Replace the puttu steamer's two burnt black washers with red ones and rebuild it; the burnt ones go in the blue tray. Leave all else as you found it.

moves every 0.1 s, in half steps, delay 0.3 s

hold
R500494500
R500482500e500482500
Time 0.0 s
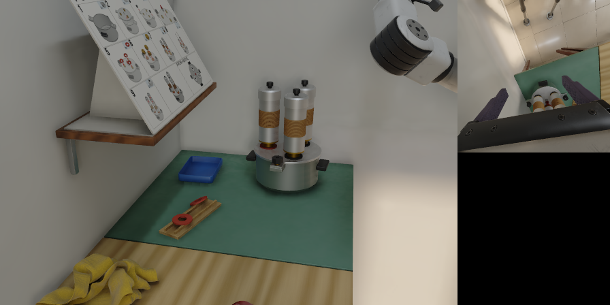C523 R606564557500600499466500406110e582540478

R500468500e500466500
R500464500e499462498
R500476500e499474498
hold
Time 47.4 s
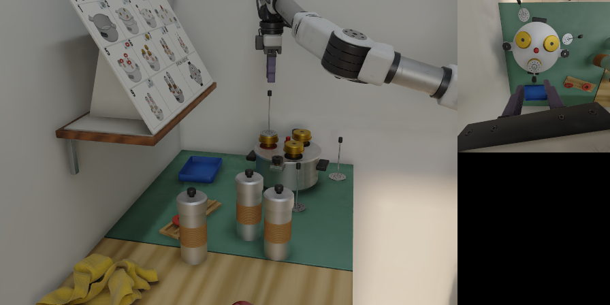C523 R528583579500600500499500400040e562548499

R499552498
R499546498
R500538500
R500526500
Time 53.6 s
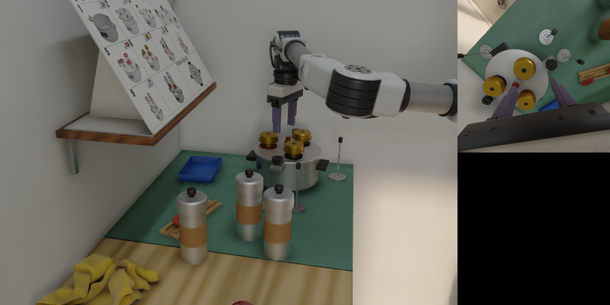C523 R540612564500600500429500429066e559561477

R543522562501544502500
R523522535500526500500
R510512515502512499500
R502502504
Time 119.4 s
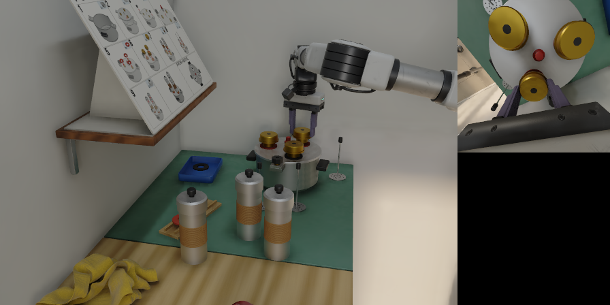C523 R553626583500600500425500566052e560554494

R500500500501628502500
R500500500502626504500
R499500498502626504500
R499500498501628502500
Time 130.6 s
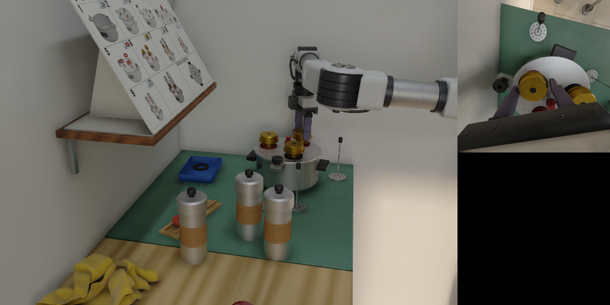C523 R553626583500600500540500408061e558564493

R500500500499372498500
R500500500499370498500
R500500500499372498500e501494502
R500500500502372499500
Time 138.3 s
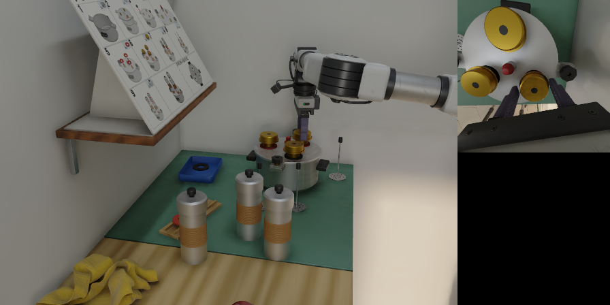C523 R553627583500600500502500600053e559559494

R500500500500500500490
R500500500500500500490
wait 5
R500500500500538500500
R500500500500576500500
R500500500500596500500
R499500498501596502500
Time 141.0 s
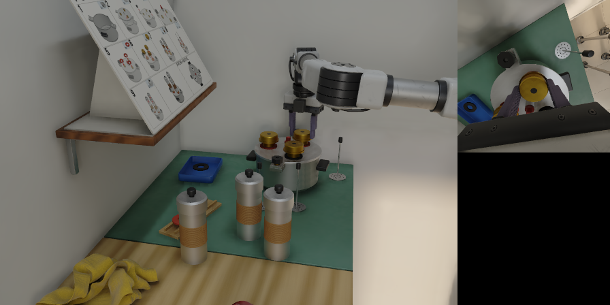C523 R554627583501600500582499443053e558564494

R497498499502540504500
R497498499502540504500
R497498499502540504500
R497498499502538504500
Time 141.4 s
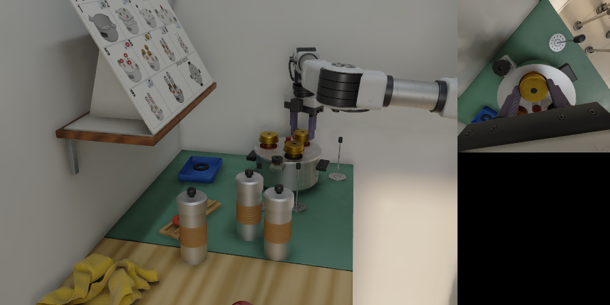C523 R554627583501600499566499425053e558564494

R497498499504530503500
R500500500500494500500
hold
hold
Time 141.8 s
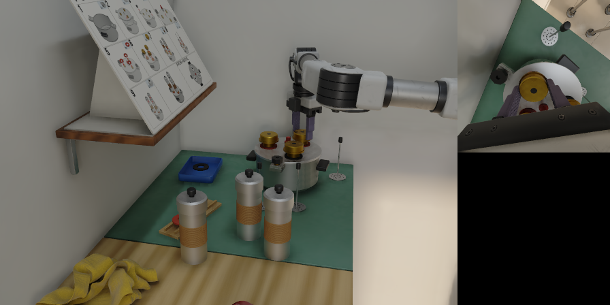C523 R554627583501600499546499411053e558564493

hold
hold
R500500500500496500510
hold
hold
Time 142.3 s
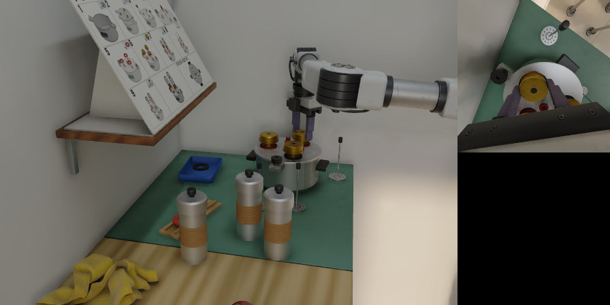C523 R554627583501600499549499413053e558564494

hold
hold
hold
R500494500
R500468500500502500500
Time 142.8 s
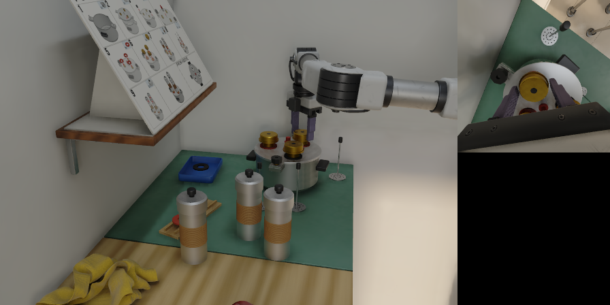C523 R554627583501600499550499413063e558564494

R498444496500510500500
R493442481500544500500
R487456464500576500503
R482478453500596500500
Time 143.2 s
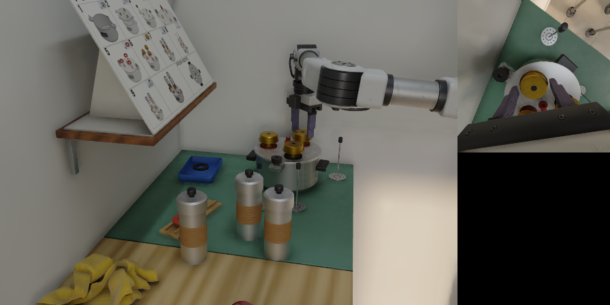C523 R554622583501600499548499412063e558561494

R480492448500602500500
R479500446501604502500
R479502446501604502500
R479502446501604502500
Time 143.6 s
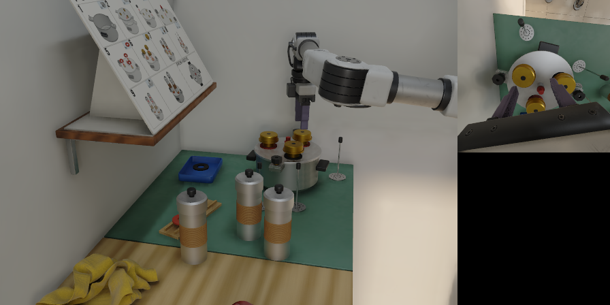C523 R550616574501600499490499401066e558560485

R480500448498600501500
R484500457498586501500
R487500468500564500500
R491500482500536500500
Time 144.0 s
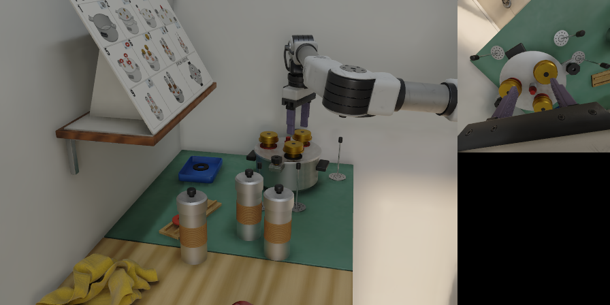C523 R546616563500600500427500432066e559562475

R497500493
hold
hold
R500520500500514500500
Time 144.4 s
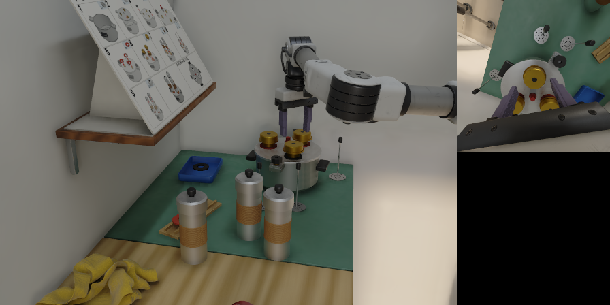C523 R544616559500600500410500457066e559563471

R497538499500528500500
R497548499500524500500
R497542499501512502500
R500534500
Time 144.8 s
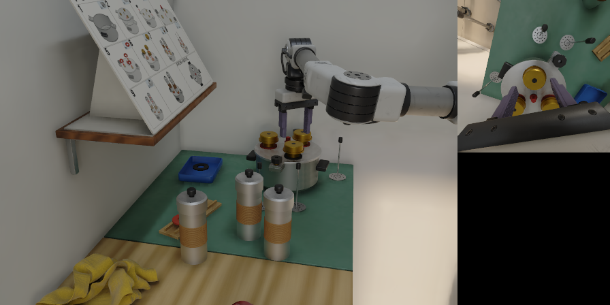C523 R544620559500600500406500466066e559565471

R500524500
hold
R500506500
hold
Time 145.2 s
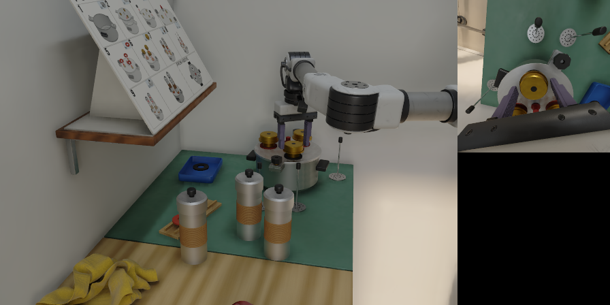C523 R544627559499600500404499471066e559569470

R500500500500500500460
R500500500500500500460
R500500500500500500460
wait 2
R500500500500500500460
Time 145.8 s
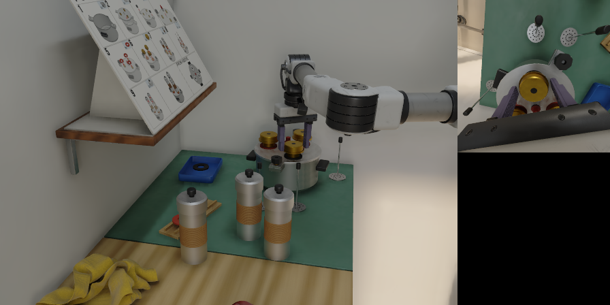C523 R544627559499600500404499471066e559569470

R500500500500500500490
R500500500500500500490
R500500500500500500490
hold
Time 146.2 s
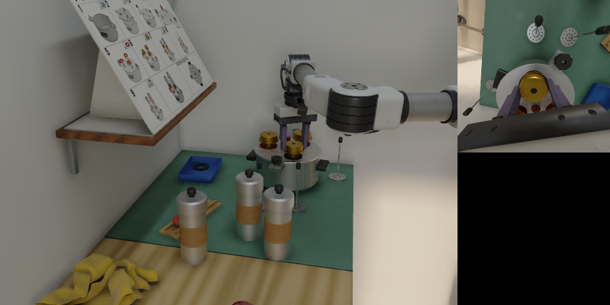C523 R544627559499600500404499471052e559569470

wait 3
R500500500499484498500
R500500500499466498500
R500500500499444498500
R500500500501426497500
R500500500501404497500e500502500
R500500500501384497500
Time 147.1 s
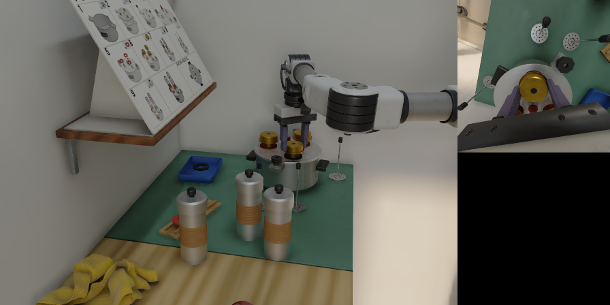C523 R544627559499600500412499452052e559569470

R500500500501374497500
R500500500501372497500e500502500
R500500500504372498500
R500500500504370498500
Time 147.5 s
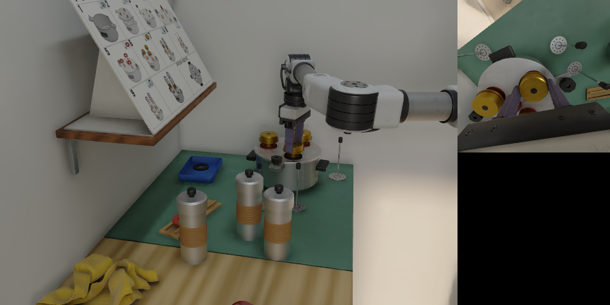C523 R544627559499600499470499405052e559568471

R500500500504370498500
R500500500504372498500e500504496
R500500500502372499500
R500500500503372501500
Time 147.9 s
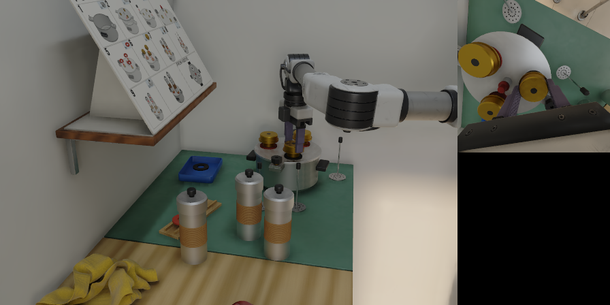C523 R544627559500600499565499424052e559567471

R500500500503372501500
R500500500502372499500
R500500500502372499500e501496497
R500500500502370499500
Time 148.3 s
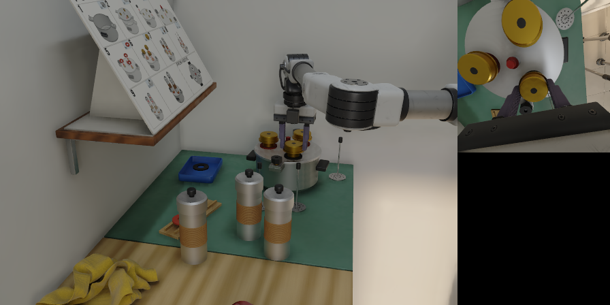C523 R544627559501600500600499503052e559567471

R500500500502370499500
R502500499502372499500e500498500
R502500499502372499500
R502500499502372499500
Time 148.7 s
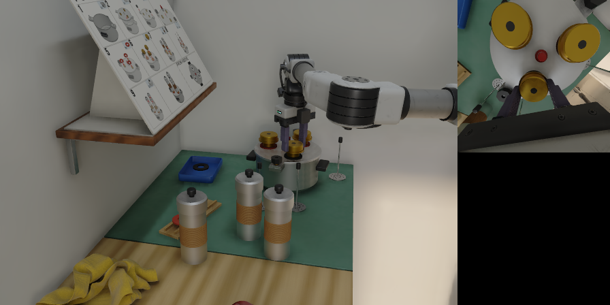C523 R544627559500600500568500573052e559565470

R500500500502372499500
R501500502504372498500
R501500502504370498500e501496497
R501500502504370498500
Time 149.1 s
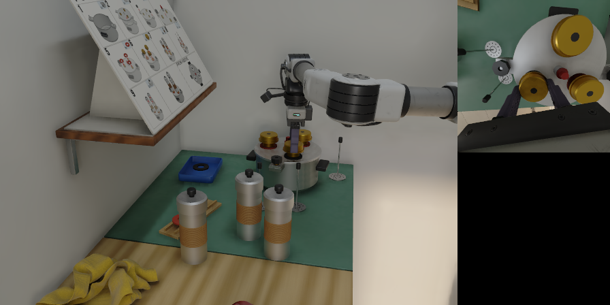C523 R544627559499600499486501599052e559564471

R500498500504372498500
R500498500502380499510e501494497
R500500500502422499509
R501500502502468499500
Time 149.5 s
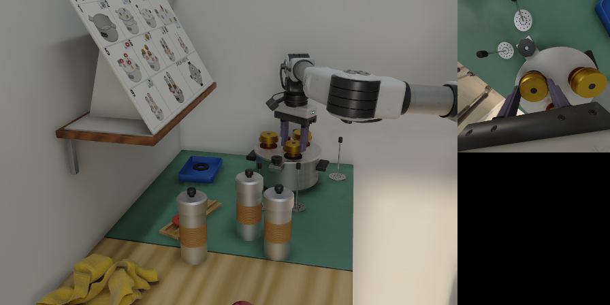C523 R544627559500600499409500541052e559562471

hold
R500500500500508500500
R500500500501550502500
R500500500501596502500
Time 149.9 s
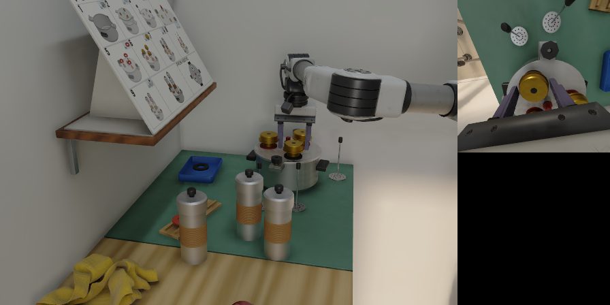C523 R544627559500600500402500517061e559562471

R500500500501622502500
R499500498499628503500
R500500500499628503500
R500500500498628501500
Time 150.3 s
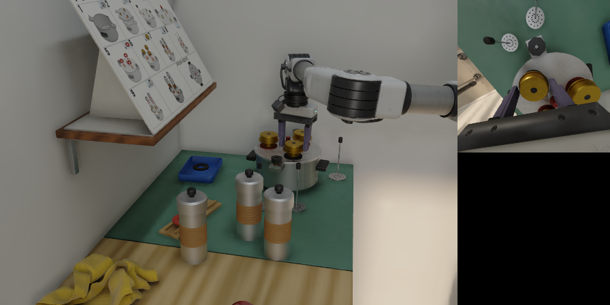C523 R544627559500600501425499566062e559563470

R500500500500628500500
R500500500500630500500e499514498
R500500500501628502500
R500500500501628502500
